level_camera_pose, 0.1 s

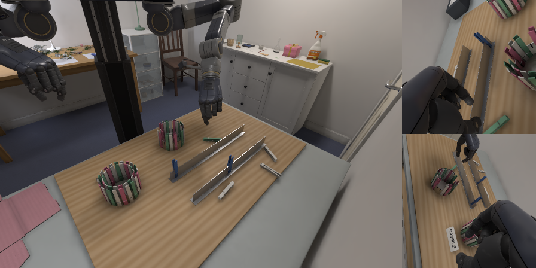R -368 224 423, 0 100 0, 100 0 6, 14, tips 15 26 124, 15 68 125, 7 44 74, -10 41 66, -21 39 59. L 38 360 551, 14 99 -8, 16 5 99, 10, tips 15 -30 124, 15 -65 126, 6 -44 75, -10 -40 66, -22 -39 59. Base. Camera 473, 3 61 79, 100 -4 0
R408556356500600500600500506014t500500500i500500500m500500500r500500500l500500500 L510590388514599492516505599010t500500500i500500500m500500500r500500500l500500500 B500500500

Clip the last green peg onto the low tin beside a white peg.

R408556356500600500600500506015t500501500i499500500r500500499 L513596388516598494505505600010m500500499r500499500
